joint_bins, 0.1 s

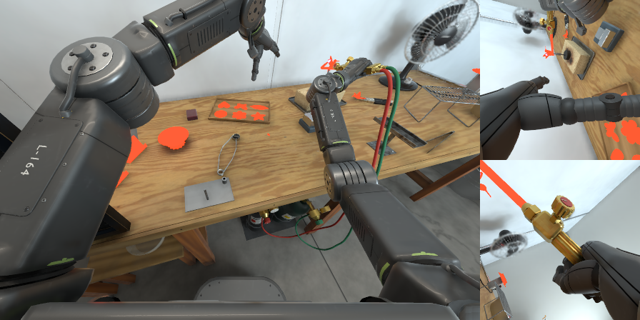R joints 62 11 -13 54 -75 -66 44, 717 -435 1014, 15 -92 -36, 49 -25 84, 0, tips 20 54 91, 17 37 54, 4 34 54, -9 31 49, -18 30 46. L joints 110 0 -90 45 82 -58 -22, 708 -44 1063, 53 29 -80, -49 87 -1, 81, tips 89 15 58, 23 -120 82, 4 -129 86, -15 -122 82, -33 -103 72. Torso joints 573. Base. Head 0 49. Camera 134 -1 1240, 66 0 -75, 0 -100 0

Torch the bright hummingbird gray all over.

127 128 128 129 128 128 128 0 128 128 128 128 128 128 128 128 128 128 128 128 128 128 128 128 128 128 128 128 128 128 255 128 128 128 128 128 128 128 128 128 128 128 128 128 128 128 128 128 128 128 128 128
